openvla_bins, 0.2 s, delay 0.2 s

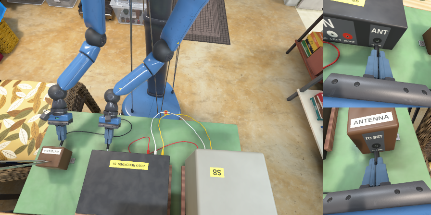R -492 147 821, -5 97 25, -100 -5 -3, 5. L -264 166 823, -12 98 13, -99 -13 1, 6. Base. Camera 872, 5 -46 -89

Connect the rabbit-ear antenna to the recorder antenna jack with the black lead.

128 128 128 128 128 128 0 128 129 128 128 128 128 0 128 128 128
